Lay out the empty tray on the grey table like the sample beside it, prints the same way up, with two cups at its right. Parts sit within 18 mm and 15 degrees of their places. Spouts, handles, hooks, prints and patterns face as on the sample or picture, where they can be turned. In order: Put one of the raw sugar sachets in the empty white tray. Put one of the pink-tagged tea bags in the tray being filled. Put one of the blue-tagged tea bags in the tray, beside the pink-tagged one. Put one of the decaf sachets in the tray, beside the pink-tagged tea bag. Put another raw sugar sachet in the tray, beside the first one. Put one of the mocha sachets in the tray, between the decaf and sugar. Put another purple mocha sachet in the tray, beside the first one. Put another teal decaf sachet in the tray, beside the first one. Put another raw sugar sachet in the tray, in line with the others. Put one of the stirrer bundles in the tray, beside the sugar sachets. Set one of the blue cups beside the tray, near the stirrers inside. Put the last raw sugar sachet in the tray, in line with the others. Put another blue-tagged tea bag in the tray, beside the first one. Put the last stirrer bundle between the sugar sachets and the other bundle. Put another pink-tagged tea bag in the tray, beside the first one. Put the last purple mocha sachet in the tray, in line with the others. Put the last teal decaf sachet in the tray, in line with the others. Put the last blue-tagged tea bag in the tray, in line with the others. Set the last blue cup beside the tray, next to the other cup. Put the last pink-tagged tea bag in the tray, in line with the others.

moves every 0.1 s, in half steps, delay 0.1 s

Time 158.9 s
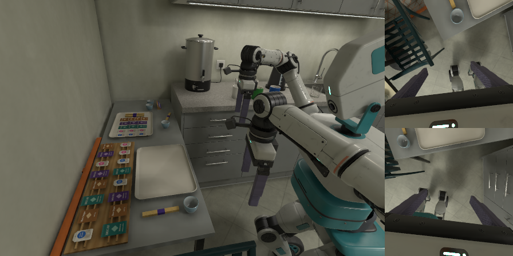C529 R556588444500600500509500600128e614534489 L547606359500600500509500600128e582552293

hold
R500494500 L500494500
R500480500e500482500 L500480500e500482500
R500468500e500464500 L500468500e500466500
R500466500e500462502 L500466500e500462498
R500476500e500474502 L500478500e500474500
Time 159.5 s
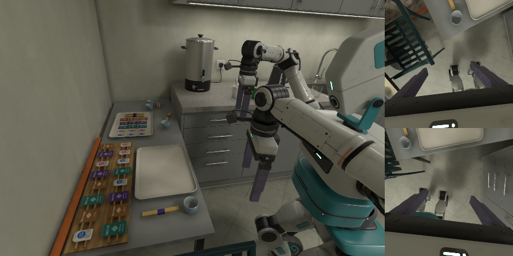C529 R556583444500600500509500600128e614530489 L547601359500600500509500600128e582548294

hold
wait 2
L500498500
hold
B501500499
B504500493
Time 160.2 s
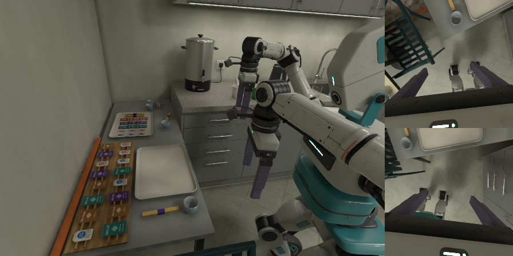C529 R556581444500600500509500600128e614527490 L547599359500600500509500600128e582545293

B508500482
B514500471
B519499461
R500502502 L498500502 B524499452
B528499443
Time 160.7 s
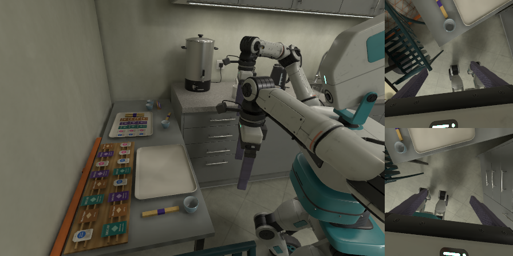C529 R555580452500600500517500598128e617527493 L539599368500600500517500599128e568545300

R500500502 L500500502 B531498436
B534497431
B536497427
L500500502 B537498424
R502500500 B537498423
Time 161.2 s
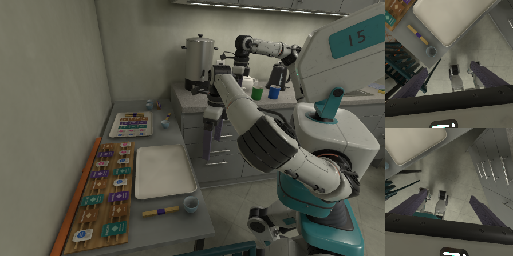C529 R556581479500600500541500591128e626527503 L520599402500600500541500591128e531545329

B537497424
B536497426
B534498430
B532498435
B528498442
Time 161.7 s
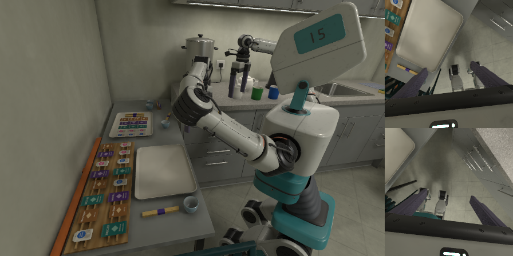C529 R566581508500600500566500575128e640527511 L509599444500600500566500576128e499545371

R500500500 B524499450
L500500498 B520499459
R498498498 B515500468
B510500479
L500498498 B505500490
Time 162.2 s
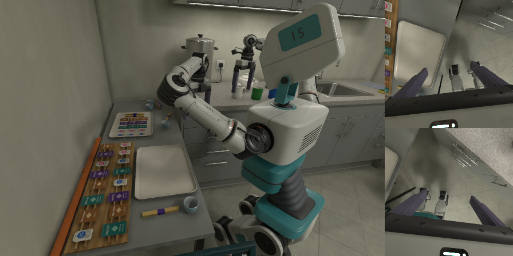C529 R576581524500600500578500562128e649527513 L508599471500600500578500562128e485545401

R498500498 L499498496 B504500503
B509500516
B518500529
B527501541
R496502501 B535502551
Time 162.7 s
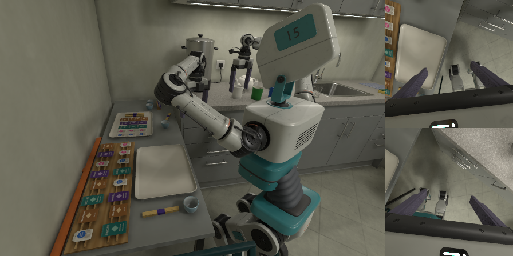C529 R569580526500600500576500565128e643527519 L504599472500600500576500565128e482545401

R496500499 B540502560
L498502500 B544503567
B547503572
L498500498 B548503573
B546503572
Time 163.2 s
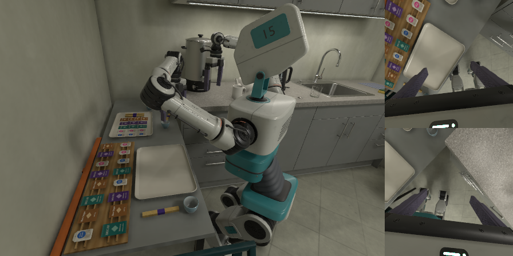C529 R529581531500600500559500581128e602527541 L478599463500600500559500581128e474545389

B544503568
B540503562
B535502554
L502500500 B528501543
B520501531
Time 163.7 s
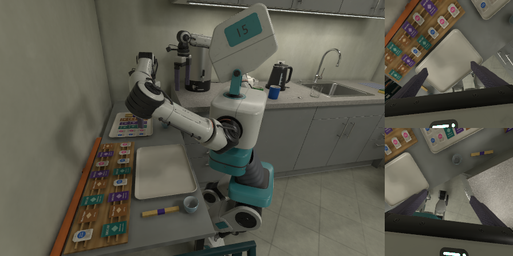C529 R486581526500600500537500593128e554527553 L453599447500600500537500593128e468545374

B512500519
hold
R504500503 L502498502
hold
hold
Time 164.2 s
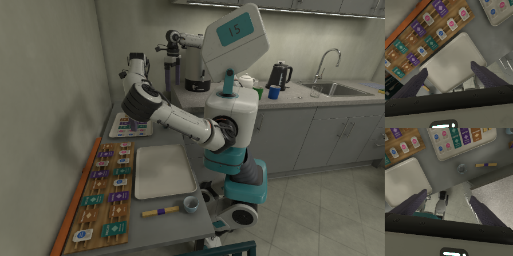C529 R476581523500600500531500595128e542527555 L449599442500600500531500595128e468545370

L498502500
hold
hold
L492510485500498500460
L485522466500494500460
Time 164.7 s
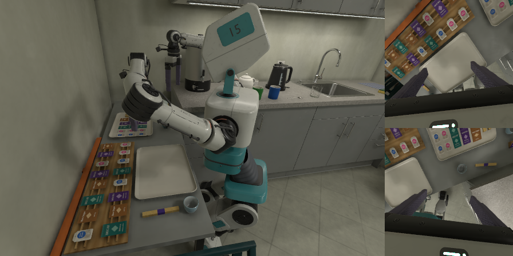C529 R476581523500600500531500595128e543527555 L448599442500600500531500595128e468545371

L475536446500490500460
L469546431500486500500
L464550422500484500500e514538439
L462552420500484500460e518536444
L462552420498484500480e519538446
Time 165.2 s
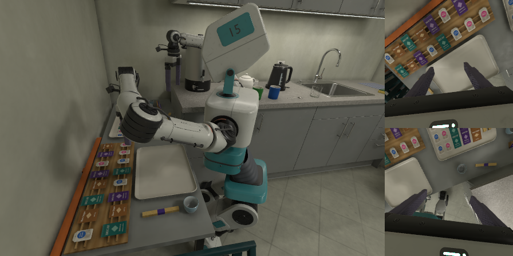C529 R476581523500600500531500595128e543527555 L440611424500600501519499598078e469554358

L462552420498484500500e519540452
L462552420500484502500e520540454
L462550420500486502500e522538459
L462552420498486500500e521534465
L462552420498484500500
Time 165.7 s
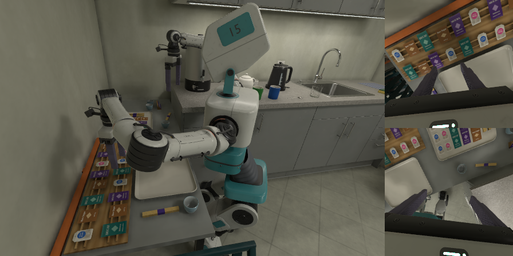C529 R476581523500600500531500595128e543527555 L430625402500600500505499600068e475565344

L462552420500484502500
L462552420500484502500
L462552420498484500500
L462550420498484500500
L464550422500484502500
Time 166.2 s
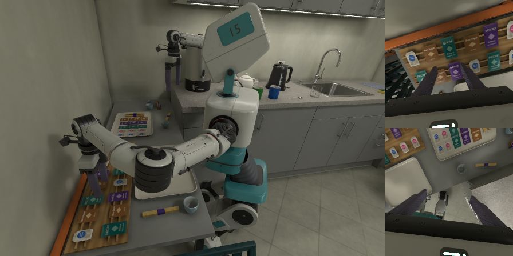C529 R476581523500600500531500595128e543527555 L419640380501600500489500599068e480574337

L467548429500486502500
L477542448500490502500
L486534470498492502500e500502500
L494518487
L496504497
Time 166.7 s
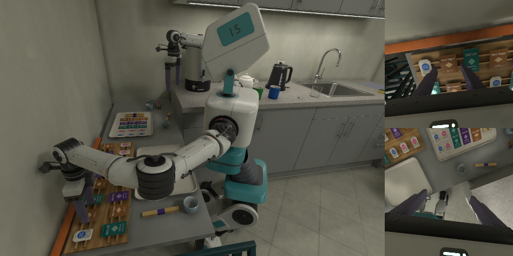C529 R476581523500600500531500595128e543527555 L412652365500600500478500598068e481578335

L500500500500500500500
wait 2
L500504502
L500510502
L500512502
L502510502
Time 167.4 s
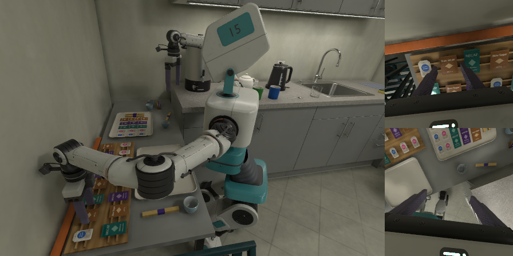C529 R476581523500600500531500595128e543527555 L412653366500600500478500598068e481578336

L502510502
L500510502
L500510502
L500508500
L500506500
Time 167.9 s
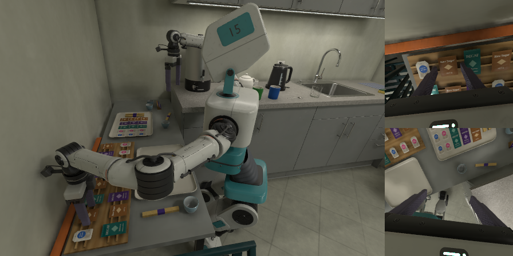C529 R476581523500600500531500595128e543527555 L412655366500600500478500598068e480578336

L500506500
L500508500
L500500500
hold
hold
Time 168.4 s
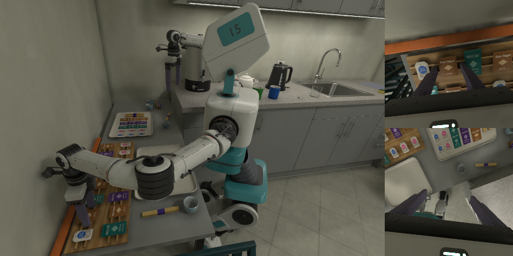C529 R476581523500600500531500595128e543527555 L412656366500600500478500598068e480579336

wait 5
L500500500502500500483
hold
hold
hold
hold
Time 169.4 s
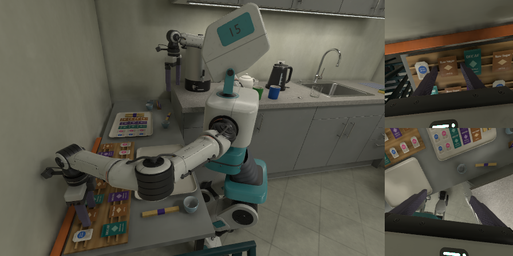C529 R476581523500600500531500595128e543527555 L412656366500600501478499598062e480579336

hold
L500498500
L500480500500500500497
L500462500
L502472500
L502490500
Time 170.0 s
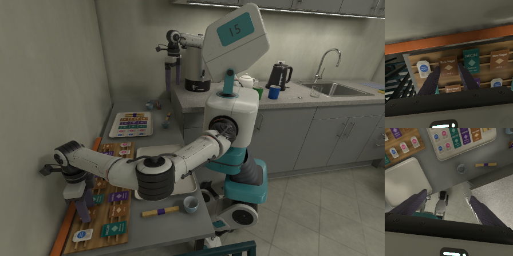C529 R476581523500600500531500595128e543527555 L412652366500600501478499598053e481578335

hold
hold
L506494515
L513490536498500500500
L522492562
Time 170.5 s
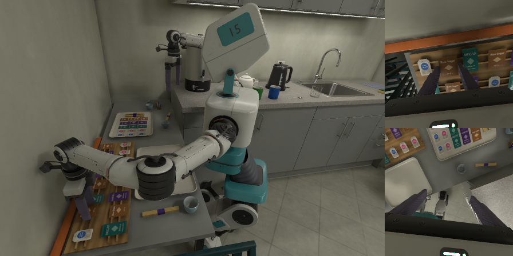C529 R476581523500600500531500595128e543527555 L413650367500600501478499598053e481578335

L533498583
L538500594
L539500596e479482521
L539500596
L539500596
